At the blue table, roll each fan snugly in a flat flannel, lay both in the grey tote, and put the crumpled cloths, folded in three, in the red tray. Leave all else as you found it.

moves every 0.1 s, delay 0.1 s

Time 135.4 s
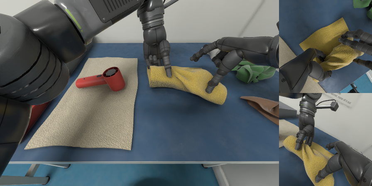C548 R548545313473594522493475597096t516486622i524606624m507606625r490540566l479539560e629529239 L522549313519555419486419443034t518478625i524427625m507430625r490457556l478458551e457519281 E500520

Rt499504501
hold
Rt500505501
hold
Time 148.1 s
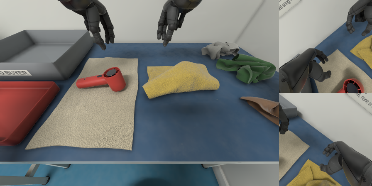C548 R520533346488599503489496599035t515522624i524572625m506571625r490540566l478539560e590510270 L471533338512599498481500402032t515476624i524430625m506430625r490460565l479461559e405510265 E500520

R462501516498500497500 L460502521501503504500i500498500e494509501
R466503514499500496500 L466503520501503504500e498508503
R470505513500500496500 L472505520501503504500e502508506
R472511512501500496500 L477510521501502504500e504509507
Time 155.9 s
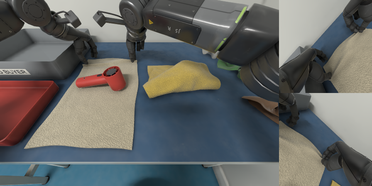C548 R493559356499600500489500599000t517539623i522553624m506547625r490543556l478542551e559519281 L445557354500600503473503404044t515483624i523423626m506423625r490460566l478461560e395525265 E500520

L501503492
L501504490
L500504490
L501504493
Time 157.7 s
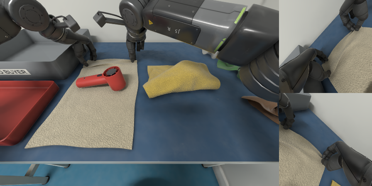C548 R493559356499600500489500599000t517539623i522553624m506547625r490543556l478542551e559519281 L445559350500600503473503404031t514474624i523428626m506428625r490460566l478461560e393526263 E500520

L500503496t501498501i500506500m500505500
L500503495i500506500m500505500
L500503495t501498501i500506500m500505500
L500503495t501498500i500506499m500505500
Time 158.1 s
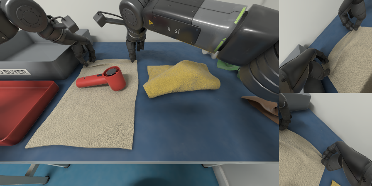C548 R493559356499600500489500599000t517539623i522553624m506547625r490543556l478542551e559519281 L445559349500600503473503404020t514468624i524434626m506433625r490460566l478461560e392526262 E500520

L501503496t501498501i500506500m500505500
L501503495t501498501i500506500m500505500
L500502495t501498501i500505500m500505500
L500503495t502497501i500507500m500505500
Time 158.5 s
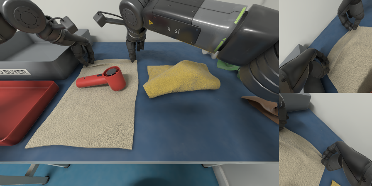C548 R493559356499600500489500599000t517539623i522553624m506547625r490543556l478542551e559519281 L445559347500600503473503404008t513463624i524441626m506439626r490460566l478461560e391526261 E500520

Lt502497501i500506500m500506500
Lt502497501i500507500m500506500
Lt502496500i500508498m500506499
L501503499t502495500m500506499
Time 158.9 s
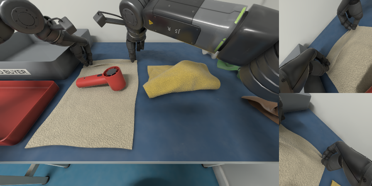C548 R493559356499600500489500599000t517539623i522553624m506547625r490543556l478542551e559519282 L444559347500600503473503404000t513459625i524448626m506446626r490460566l478461560e390527261 E500520

Lt502494500m500506500
L501503499m500505500
Lt502491497i498503499m499504498l501500499
Lt504475490i496511495m498512493r500499498l501500497
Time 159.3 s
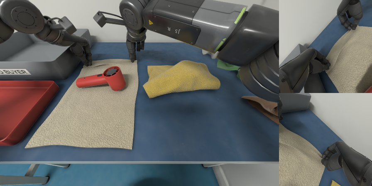C548 R493559356499600500489500599000t517539623i522553624m506547625r490543556l478542551e559519282 L444559347500600503473503404000t513457626i525451625m507450627r490460566l478461560e390526261 E500520

Lt506463482i494516492m498517489r500500497
Lt506462480i493516492m499518488l501500497
Lt505468482i494513493m500517489r500500497l501500497
Li494514493r500500497
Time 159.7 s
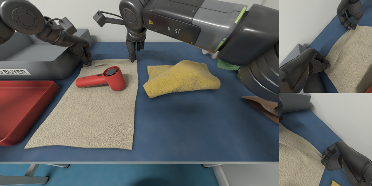C548 R493559356499600500489500599000t517539623i522553624m506547625r490543556l478542551e559519281 L444559347500600503473503404000t515449623i524454624m505451625r490460563l479461556e390527260 E500520

Ll500500498
Lr500500497l500500498
L501501502l500500498
L501501504t504470483i493515492r499499497l500499498
L501501507
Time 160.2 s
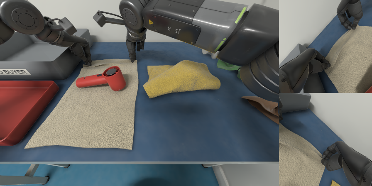C548 R493559356499600500489500599000t517539623i522553624m506547625r490543556l478542551e559519281 L444559347500600503473503404000t515448623i524454624m506452625r491460559l479461553e390527260 E500520

L501501509i493515492l500499499
L501501511i493514493r500499499l500499499
L501501512
L501501512r500499499l500499499
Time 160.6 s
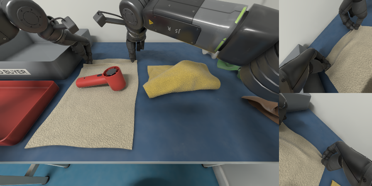C548 R493559356499600500489499599000t517539623i522553624m506547625r490543556l478542551e559519281 L444559350500600503473503404000t516449623i525454624m506452625r490459557l479459552e392527262 E500520

L501501512r500498499
L501501512
L501501511
L501501510
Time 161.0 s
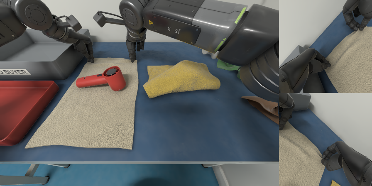C548 R493559356499600500489499599000t517539623i522553624m506547625r490543556l478542551e559519281 L444559355500600503473503404000t516449623i525454624m506452625r490457556l478458551e395527265 E500520

L501501508
hold
hold
hold
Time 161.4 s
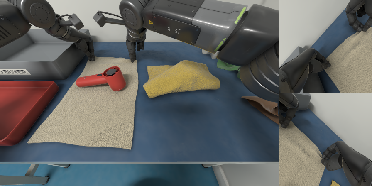C548 R493559356499600500489500599000t517539623i522553624m506547625r490543556l478542551e559519281 L444559357500600503473503404000t516449623i525454624m506452625r490457556l478458551e397527267 E500520

L500499501500501500500t504471484i493514493m499515491
L501497501t502487493i497503498m500503496r500501502l500501501
L501495501500502500500t500517502i500484502m501484501r500502506l501501503
L501493499500504500500t500531502i500472502m501473502r500501506l501502507
L501492498500505500500t500538503i501473501m500478501r500501504
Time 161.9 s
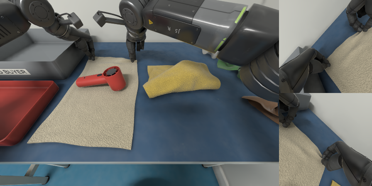C548 R493559356500600500489500599000t517539623i522553624m506547625r490543556l478542551e559519281 L444559358500600503472503404000t515448622i524451625m506448624r490458558l478459552e397527267 E500520

L501493498499505500500i500479500m500480500r500500502l500501504
L501496497500505500500i499490499m500491499r500500502
L502498496500506500500r500500502l500500502
L501499495500506500500r500500502
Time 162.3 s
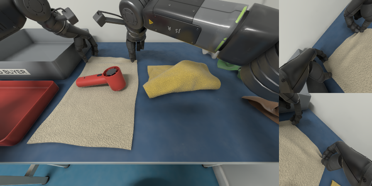C548 R493559356499600500489500599000t517539623i522553624m506547625r490543556l478542551e559519281 L445557357501600502466502406047t515484625i524423625m506422625r490459563l479461558e398527267 E500520

L501499495500505500500
Lr500501501
Lr500501501
hold
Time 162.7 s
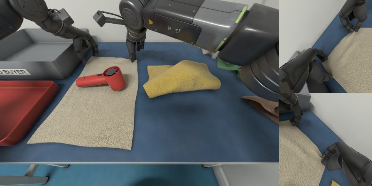C548 R493559356499600500489500599000t517539623i522553624m506547625r490543556l478542551e559519281 L445557356501600502460502409050t515486625i524421625m506421625r490459565l479461559e397528267 E500520

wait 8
L502499498
L503500497
L503500497499500500500
L503501498
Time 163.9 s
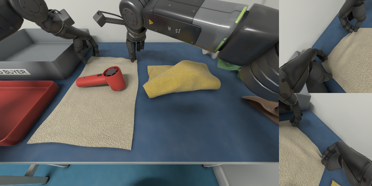C548 R493559356499600500489500599000t517539623i522553624m506547625r490543556l478542551e559519281 L445557355501600502460502409050t515486625i524421625m506421625r490460566l479461560e396528266 E500520

L504501498
L504501497
hold
hold
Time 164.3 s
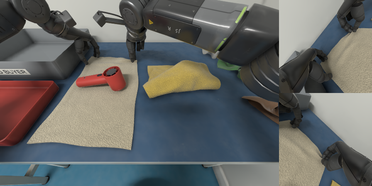C548 R493559356499600500489500599000t517539623i522553624m506547625r490543556l478542551e559519281 L446558355501600501460501408050t515486625i524421625m506421625r490460566l479461560e397528267 E500520

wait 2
L501500499
L501502499
L501504499
L501504499
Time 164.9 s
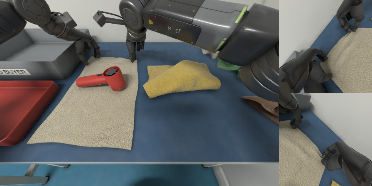C548 R493559356499600500489500599000t517539623i522553624m506547625r490543556l478542551e559519281 L446559355501600501460501408050t515486625i524421625m506421625r490460566l479461560e396529267 E500520

L501504499
L501504499t500500499
hold
L501505499
Lm500500501
hold
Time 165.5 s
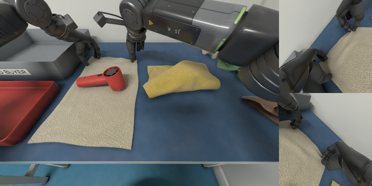C548 R493559356499600500489500599000t517539623i522553624m506547625r490543556l478542551e559519282 L446559355501600502460502408051t515486624i524421625m506421625r490460566l479461560e396529267 E500520

L500504499499500501500
Lt500499501
hold
Lt500495500i500505500m500505500
L500504498t500495500
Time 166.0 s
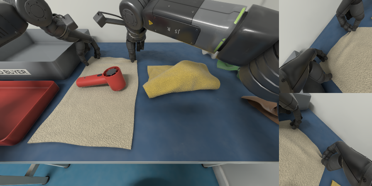C548 R493559356499600500489500599000t517539623i522553624m506547625r490543556l478542551e559519282 L446559355501600501460502408050t515486624i524421625m506421625r490460566l479461560e396529267 E500520

L500504497m500505500
L499505496t500499500i500505500m500501500
L499504495i500505500
L499504495t500501500i500505500
